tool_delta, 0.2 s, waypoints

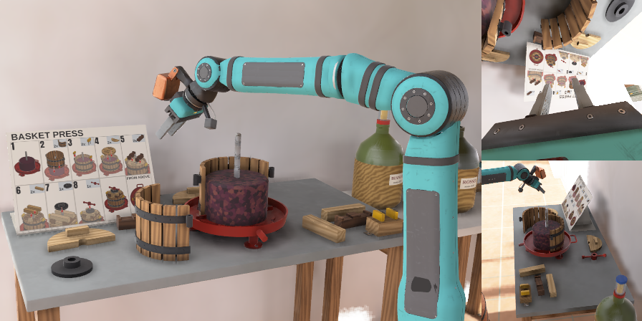R -186 345 1577, -59 74 32, -48 0 -88, 40. Base. Camera 660, 1 26 97, 100 -4 0

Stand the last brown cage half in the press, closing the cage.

R526550517517499519500 B500500500
